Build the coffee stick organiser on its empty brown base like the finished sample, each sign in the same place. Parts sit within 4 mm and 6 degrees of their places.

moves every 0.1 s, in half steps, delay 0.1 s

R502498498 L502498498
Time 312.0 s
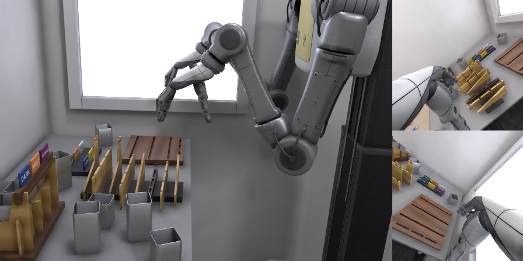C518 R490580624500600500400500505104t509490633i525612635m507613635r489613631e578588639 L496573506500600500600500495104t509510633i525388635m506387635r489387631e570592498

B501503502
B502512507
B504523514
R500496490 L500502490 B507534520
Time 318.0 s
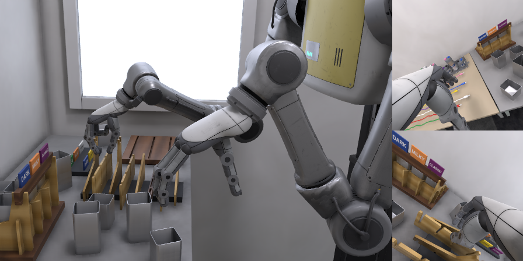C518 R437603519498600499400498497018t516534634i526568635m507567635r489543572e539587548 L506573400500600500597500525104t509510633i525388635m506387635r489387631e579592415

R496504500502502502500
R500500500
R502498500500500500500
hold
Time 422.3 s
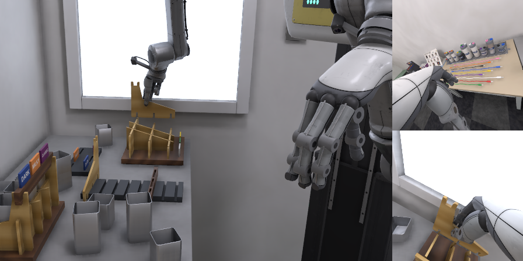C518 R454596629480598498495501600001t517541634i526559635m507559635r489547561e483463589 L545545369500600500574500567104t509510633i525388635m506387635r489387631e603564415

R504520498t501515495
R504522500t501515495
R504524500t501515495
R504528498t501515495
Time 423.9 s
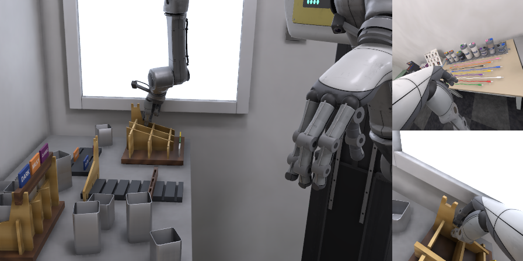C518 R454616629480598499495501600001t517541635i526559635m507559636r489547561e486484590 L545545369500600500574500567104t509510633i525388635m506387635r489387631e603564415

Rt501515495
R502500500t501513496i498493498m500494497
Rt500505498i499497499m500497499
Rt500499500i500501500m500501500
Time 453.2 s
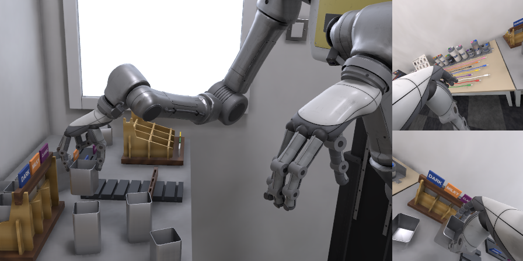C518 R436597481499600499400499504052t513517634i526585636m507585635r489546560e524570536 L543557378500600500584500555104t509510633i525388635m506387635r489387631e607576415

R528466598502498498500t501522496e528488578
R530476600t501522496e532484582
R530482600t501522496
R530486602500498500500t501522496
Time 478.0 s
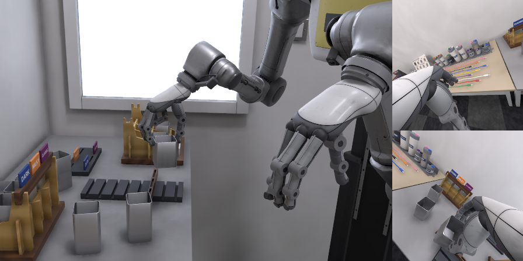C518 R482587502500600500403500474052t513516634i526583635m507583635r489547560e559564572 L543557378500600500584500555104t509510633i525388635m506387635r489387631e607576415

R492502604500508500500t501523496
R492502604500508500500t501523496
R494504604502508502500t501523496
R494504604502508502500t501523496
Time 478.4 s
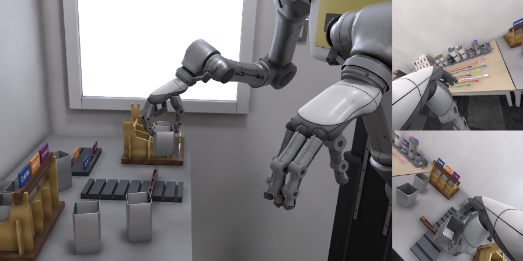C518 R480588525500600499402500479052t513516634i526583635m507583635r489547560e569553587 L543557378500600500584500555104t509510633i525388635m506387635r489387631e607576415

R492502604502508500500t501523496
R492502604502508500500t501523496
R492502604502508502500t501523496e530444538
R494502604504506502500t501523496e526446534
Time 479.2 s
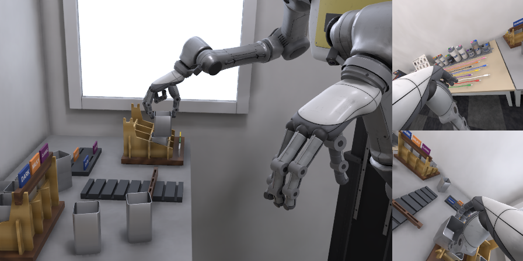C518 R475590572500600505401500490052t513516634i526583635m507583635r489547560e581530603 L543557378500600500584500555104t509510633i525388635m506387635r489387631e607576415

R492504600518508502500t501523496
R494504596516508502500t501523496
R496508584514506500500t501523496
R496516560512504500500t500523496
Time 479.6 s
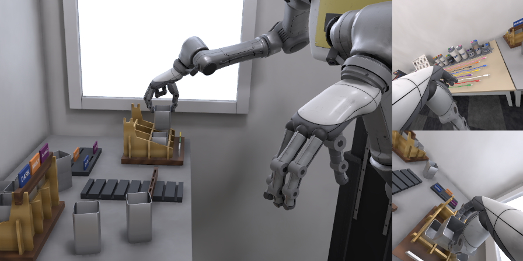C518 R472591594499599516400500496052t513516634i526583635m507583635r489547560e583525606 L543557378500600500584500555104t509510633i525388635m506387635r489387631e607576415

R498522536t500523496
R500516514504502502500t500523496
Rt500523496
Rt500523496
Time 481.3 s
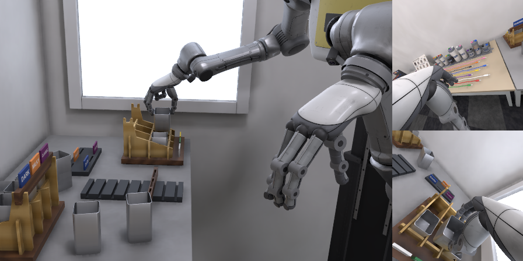C518 R471597601500598522400501497052t513516634i526583635m507583635r489547560e581527605 L543557378500600500584500555104t509510633i525388635m506387635r489387631e607576415

R502514498t500523496
R500512498t500523496
R498508496t500523496
R494504492t500523496
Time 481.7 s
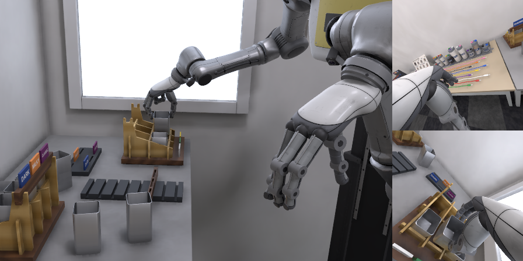C518 R471600601500598522400501497052t513516634i526583635m507583635r489547560e581530604 L543557378500600500584500555104t509510633i525388635m506387635r489387631e607576415

R492504494498500500500t500523496
R494506500492500500500t500523496
R498510510484500500500t500523496
R500516516480500500500t500523496
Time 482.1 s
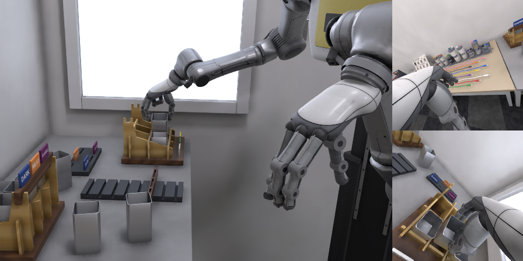C518 R469602601501598518400501497052t513515634i526583635m507583635r489547560e579531604 L543557378500600500584500555104t509510633i525388635m506387635r489387631e607576415

R502520518480500500500t500523496
R504522518480500500500t500523496
R506526512484500502500t500523496
R506526506t500523496
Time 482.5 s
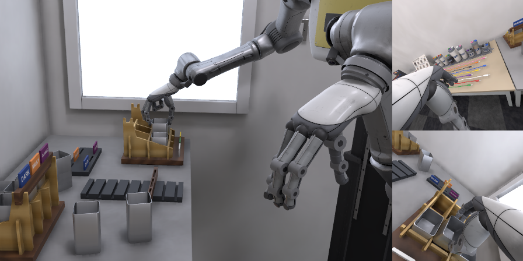C518 R469607604501600503400501497052t513515634i526583635m507583635r489547560e576525607 L543557378500600500584500555104t509510633i525388635m506387635r489387631e607576415

R506524500t500523496
R506520498t500523496
R504512498t500523496
Rt500523496
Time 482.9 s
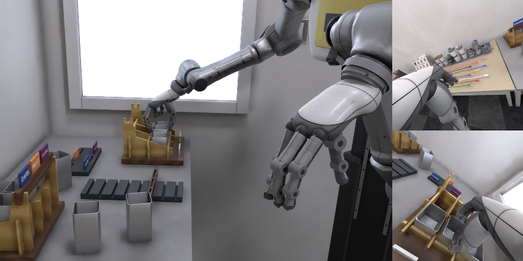C518 R470613604501600501400501497052t513515634i526583635m507583635r489547560e575528606 L543557378500600500584500555104t509510633i525388635m506387635r489387631e607576415

Rt500523496
Rt500523496
Rt500523496
Rt500512499i499495500m500494499
Rt500500499i500499500m500499500
Rt500499500i500501500m500501500
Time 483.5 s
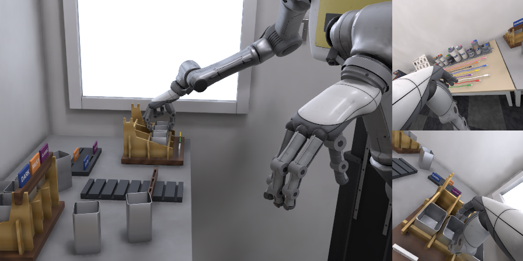C518 R470613604500600501400500497053t513515634i525584635m507583635r489547560e575528606 L543557378500600500584500555104t509510633i525388635m506387635r489387631e607576415

R502500500
Rt500501500i500501500m500501500
Rt500501500i500502500m500502500
Rt499496500i500506500m500506500
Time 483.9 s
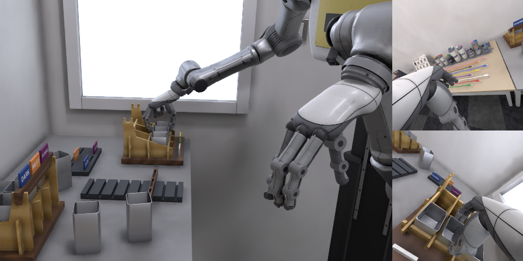C518 R470613604500600501400500497056t512513634i526585635m507584635r489547560e575528606 L543557378500600500584500555104t509510633i525388635m506387635r489387631e607576415

Ri500508500m500509500r500498505
Rm500508500
Rt500501500i500502500r500499506
R502488498t500501500i500499500m500499500r500499506
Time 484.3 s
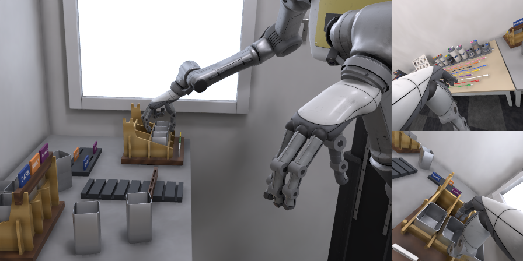C518 R470614604500600501400500497068t512509634i526592635m507593635r489545565e575528606 L543557378500600500584500555104t509510633i525388635m506387635r489387631e607576415

R502472498r500499505
R502454500t500499500i500501500m500499500r500499504
R500432498
R492418488500496500500i500501500
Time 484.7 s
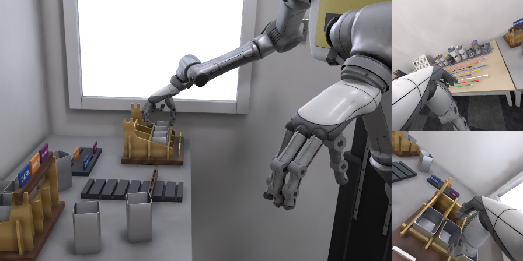C518 R470606604500600501400500497066t512510634i526592635m507592635r489544571e576525607 L543557378500600500584500555104t509510633i525388635m506387635r489387631e607576415

R478412468502490500500
R460424448502482500500
R444448430504476502500
R434470420504472502500
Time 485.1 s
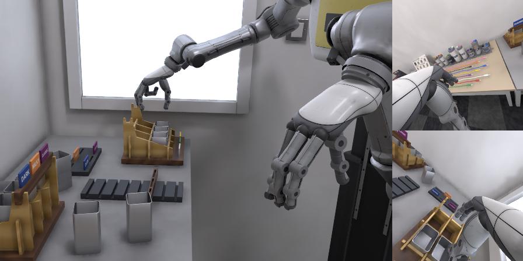C518 R463590596500600503401500487067t512509634i526593635m507592635r489544571e573514613 L543557378500600500584500555104t509510633i525388635m506387635r489387631e607576415

R432486414504470502500
R430494414504470504500
R432500416502470504500
R434506414502470504500
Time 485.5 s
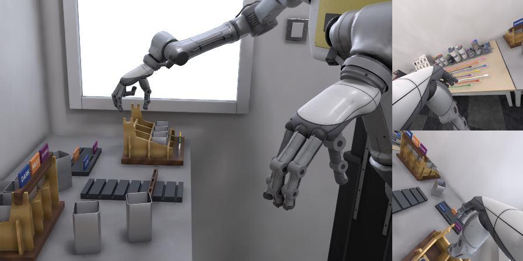C518 R447587577497600506406499465067t512509634i526593635m507592635r489544571e555513612 L543557378500600500584500555104t509510633i525388635m506387635r489387631e607576415

R434510416504472504500
R434512416504472504500
R434514416504470504500
R434514416504470504500
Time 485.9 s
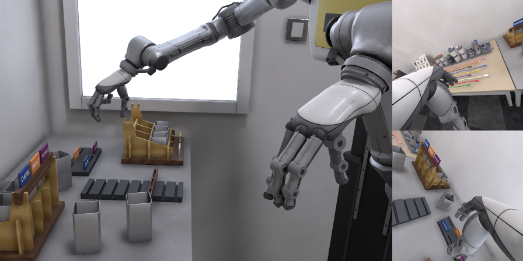C518 R432591559493599508416499445067t512509634i526593635m507592635r489544571e534515607 L543557378500600500584500555104t509510633i525388635m506387635r489387631e608576415

R434514416502472504500
R434514414502472504500
R434514416504470504500
R436516420504472504500
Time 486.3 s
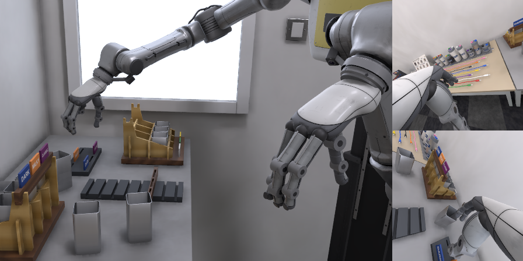C518 R417595540489599509431499428067t512509634i526593635m507592635r489544571e514518596 L543557378500600500584500555104t509510633i525388635m506387635r489387631e608576415

R442520424502474502500
R456528440502480502500
R474532464502488504500
R492528482500494502500
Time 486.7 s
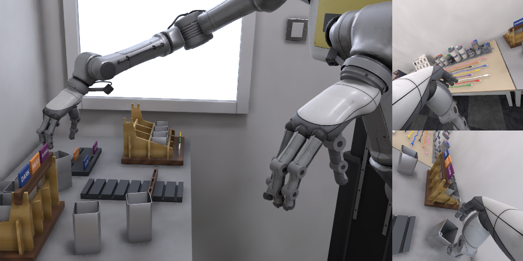C518 R405601525486599510444500417067t512509634i526593635m507592635r489544571e499523581 L543558378500600500584500555104t509510633i525388635m506387635r489387631e608576415

R500512494
hold
hold
hold
R502516500500504500500
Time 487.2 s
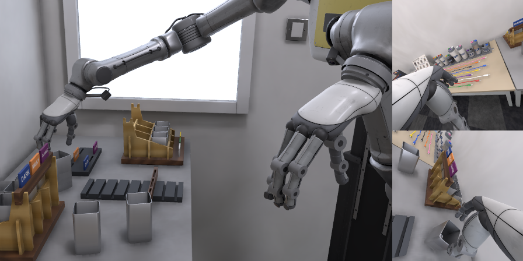C518 R404604524486599509446500416067t512509634i526593635m507592635r489544571e498525578 L543557378500600500584500555104t509510633i525388635m506387635r489387631e608576415

R502534502500508500500
R502538502
R502532502t500502500i500498500m500498500
R504520498t501505500i500495500m500495500
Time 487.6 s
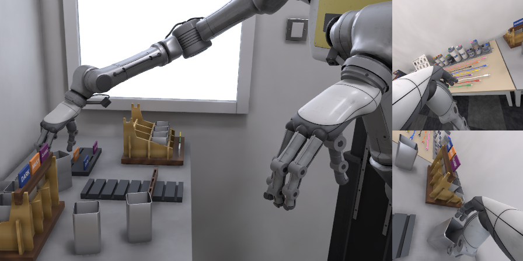C518 R403610524486599510443500418067t512509634i526593635m507592635r489544571e498529575 L543557378500600500584500555104t509510633i525388635m506387635r489387631e608576415

R504506498i500495500
R504500500t501505500i500495500m500495500
Rt501504500i500495500m500495500
R502498500t501504500i500495500m500495500
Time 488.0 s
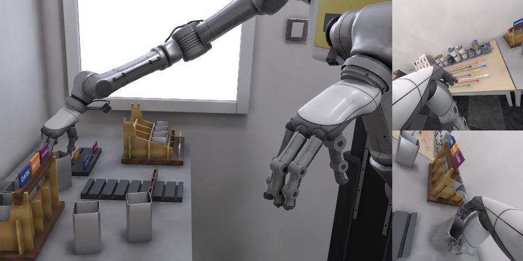C518 R404613524486599510443500418057t513514634i526587635m507587635r489544571e498531574 L543557378500600500584500555104t509510633i525388635m506387635r489387631e608576415

Rt500503500i500499500m500499500
Rt501512499i500496500m499496499r500500498
Rt501520497i499492499m499493498r500500497
Rt501522497i499490499m500491498r500500497
Rt501523496i499488498m500488497r500500497
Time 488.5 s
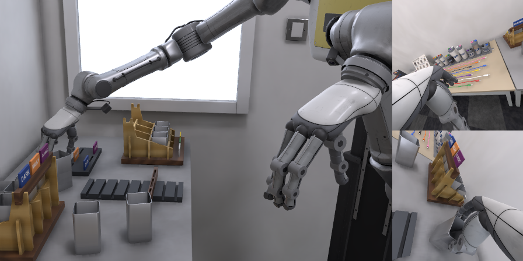C518 R404613524486599510443500418053t513516634i526585636m507585635r489544570e498531574 L543557378500600500584500555104t509510633i525388635m506387635r489387631e608576415

Rt501522496r500500497
R504496498t501522496r500500497
R504486500t501522496r500500497
R502472500t501522496r500501497
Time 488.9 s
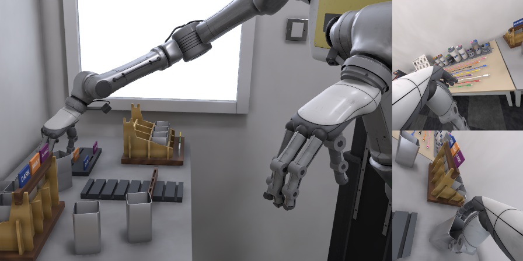C518 R404613524486599510443500418052t513517634i526584635m507585635r489544565e498531574 L543557378500600500584500555104t509510633i525388635m506387635r489387631e608576415

R502452500t501522496r500501497
R504432500t501522496r500501497
R508414504500502502500t501523496r500501498
R510402512500504502500t501523496
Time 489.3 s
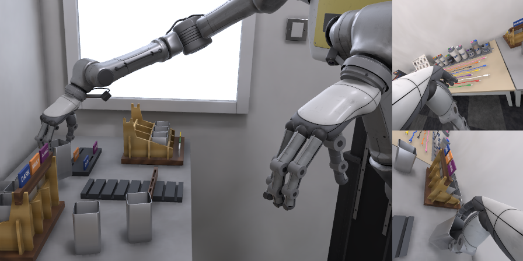C518 R404602525486599510443500418052t513517634i526584635m507585635r489545561e498526578 L543557378500600500584500555104t509510633i525388635m506387635r489387631e608576415

R522406530500510500500t501523496r500502499
R532414548500514498500t501523496
R540430564500520498500t501523496
R546442574500522500500t501523496
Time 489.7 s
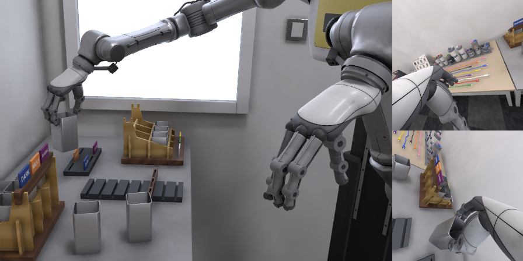C518 R409582533486598511436500423052t513517634i526584635m507585635r489547560e503514590 L543557378500600500584500555104t509510633i525388635m506387635r489387631e608576415

R550452580500524500500t501523496e556454554
R552460582500526498500t501523496
R552468584500526498500t501523496
R552472586500526500500t501523496
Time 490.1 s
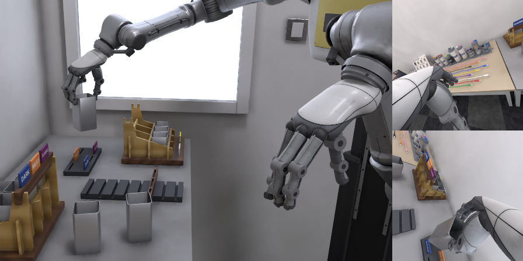C518 R419573551489599513423500437052t513517634i526584635m507585635r489547560e515503602 L543557378500600500584500555104t509510633i525388635m506387635r489387631e608576415

R554476586500528500500t501523496
R556480588502528500500t501523496
R556482590502528500500t501523496
R554484590500528498500t501523496
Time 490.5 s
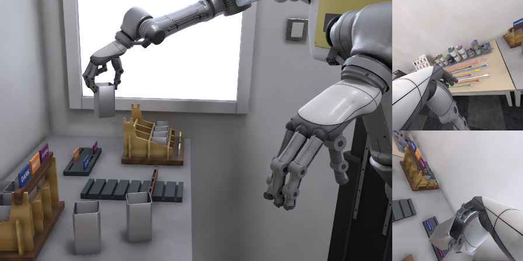C518 R430568570491598515411499454052t513517634i526584635m507585635r489547560e531497611 L543557378500600500584500555104t509510633i525388635m506387635r489387631e608576415

R554488590500528498500t501523496
R556492590504528500500t501523496m500489498
R556500590510528502500t501523496
R556508586518526502500t501523496
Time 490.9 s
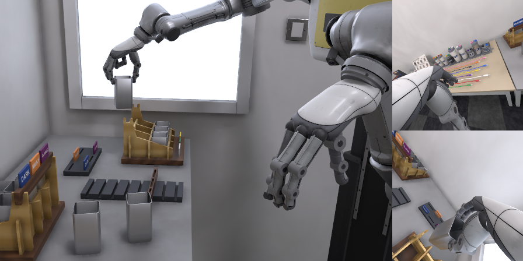C518 R441566589495598518404500473052t513517634i526584635m507585635r489547560e548497616 L543557378500600500584500555104t509510633i525388635m506387635r489387631e607576415

R554520582522526502500t501523496
R550534578522526504500t501523496
R540552562520520502500t501523496
R530566542514514500500t501523496
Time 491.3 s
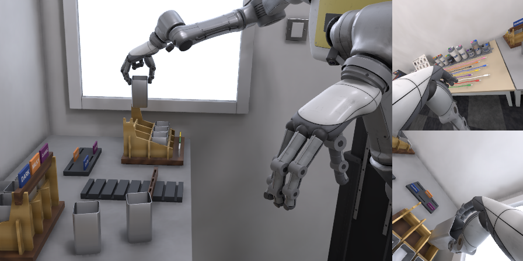C518 R452571608497595532400499492052t513517634i526584635m508585635r489547560e562505615 L543557378500600500584500555104t509510633i525388635m506387635r489387631e607576415

R518562524508508500500t501523496
R508548508504504500500t501523496
R504524500t501523496
Rt501523496
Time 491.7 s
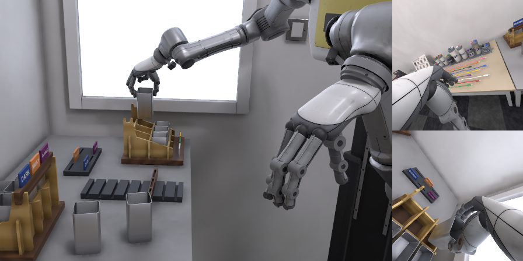C518 R455584612499593537400500497052t513517634i526584635m508585635r489547560e565516612 L543557378500600500584500555104t509510633i525388635m506387635r489387631e607576415

R504498500t501523496
Rt501523496
Rt501523496
R502502500502500500500t501523496
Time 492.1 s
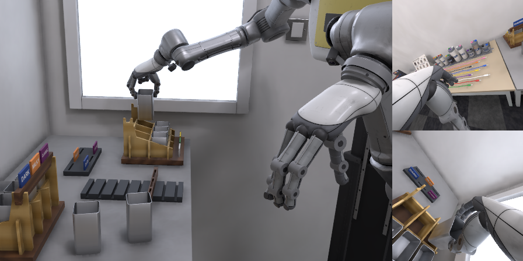C518 R455584612499593537400500497052t513517634i526584635m508585635r489547560e565517612 L543557378500600500584500555104t509510633i525388635m506387635r489387631e607576415

R502508500t501523496
R504510504502500500500t501523496
R504512508t501523496
R502512506t501523496
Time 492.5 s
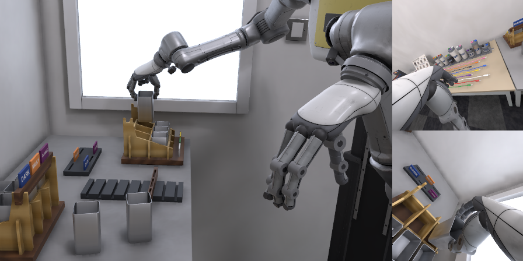C518 R455586613499592539400500498052t513517634i526584635m508585635r489547560e565519611 L543557378500600500584500555104t509510633i525388635m506387635r489387631e607576415

R500512500t501523496
R496508496t501523496
R492504494t501523496
R494502498494498500500t501523496
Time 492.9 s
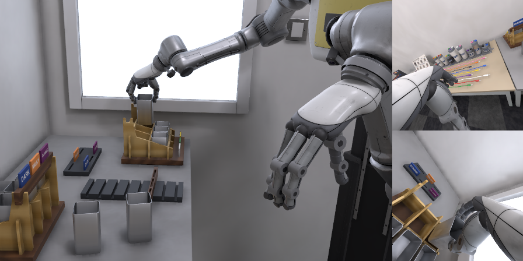C518 R454589613499592539400500497052t513517634i526584635m508585635r489547560e564521610 L543557378500600500584500555104t509510633i525388635m506387635r489387631e607576415

R498506508488498500500t501523496
R500510518484500500500t501523496
R502516522480500500500t501523496
R502520522478500500500t501523496
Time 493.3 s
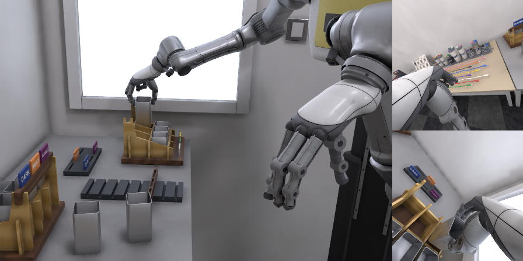C518 R453592615500596530400501497052t513517634i526584635m508585635r489547560e562519611 L543557378500600500584500555104t509510633i525388635m506387635r489387631e607576415

R504522520482502500500t501523496
R506530512490500502500t501523496
R506538502t501523496
R506540498t501523496
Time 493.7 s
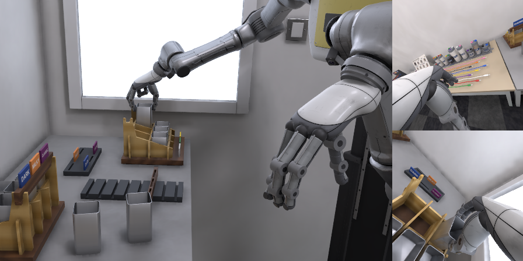C518 R453599619499598519400500497052t513517634i526584635m508585635r489547560e561517611 L543557378500600500584500555104t509510633i525388635m506387635r489387631e607576415

R504538500t501523496
R502528500t501523496
R502514498t501523496
R504506498t501523496
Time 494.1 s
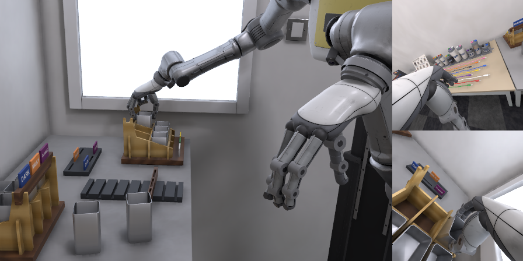C518 R453607619499598519400500497052t513517634i526584635m508585635r489547560e560524609 L543557378500600500584500555104t509510633i525388635m506387635r489387631e607576415

Rt501523496
Rt501523496
Rt501523496
Rt501517497i499492499m499492498
Rt500506500i500497500m500497500
Rt500499500i500501500m500501500
hold
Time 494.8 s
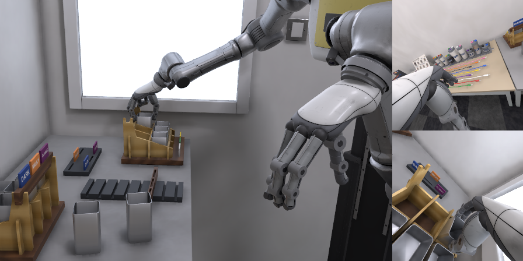C518 R453608618499598519400500497053t513516634i526585635m507585636r489547560e560524608 L543557378500600500584500555104t509510633i525388635m506387635r489387631e607576415

Ri500501500m500501500
Rt500499500i500501500m500501500
Rt500498500i500503500m500503500
Rt499495500i500505500m500505500r500498503
Rr500497507
Rt500498500r500497507
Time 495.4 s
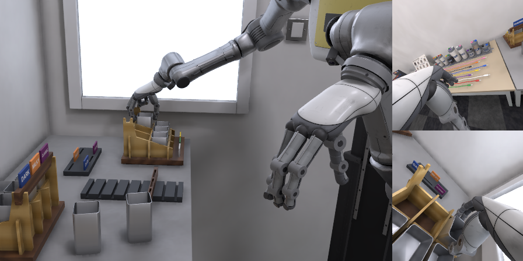C518 R453608618499598519400500497063t512511634i526590635m508590636r489546562e560524608 L543557378500600500584500555104t509510633i525388635m506387635r489387631e607576415

R502494500m499500500r500499506
R502482500r500500504
R502466498t500499500i500501500m500501500r500500503
R504444494
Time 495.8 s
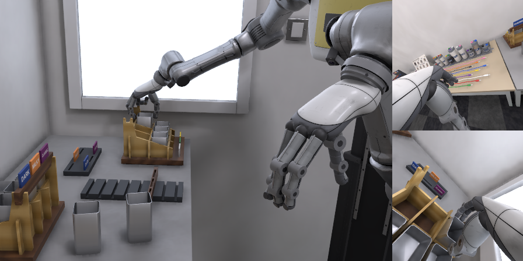C518 R453605619499598519400500497065t512510634i526591635m507591636r489544570e560523609 L543557378500600500584500555104t509510633i525388635m506387635r489387631e607576415

R504428486
R506424460498498498500m500501500
R510430432
R512448412496496500500e510484506
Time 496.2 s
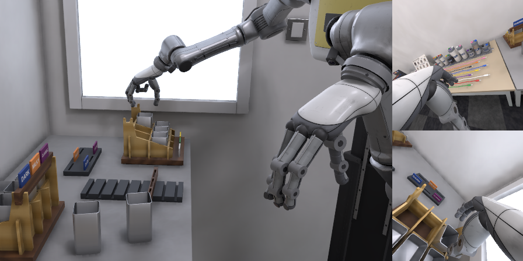C518 R454590612500598518400500496067t512510634i526592635m507592636r489544571e563515612 L543557378500600500584500555104t509510633i525388635m506387635r489387631e607576415

R512468400496496500500
R512484394496496500500
R512496392496494500500
R514504392494494498500
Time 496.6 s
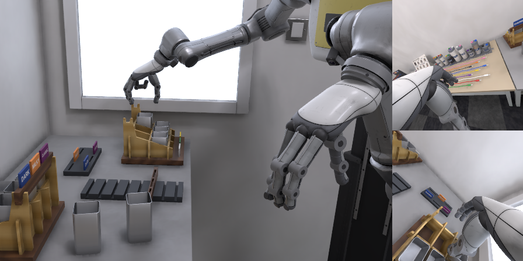C518 R457585590499599516400500493067t512509634i526592635m507593636r489544571e565516612 L543557378500600500584500555104t509510633i525388635m506387635r489387631e607576415

R512508394494494498500
R512512394
R514514394496496500500
R514514394494494500500
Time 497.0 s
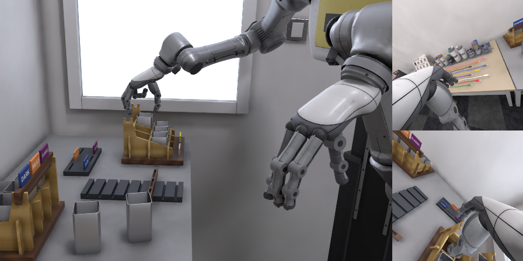C518 R459587567499599513401500490067t512509634i526592635m507593636r489544571e562526607 L543557378500600500584500555104t509510633i525388635m506387635r489387631e607576415

R514514394494494500500e472546470
R514514394496494498500
R514514394496494498500
R512516394494496500500
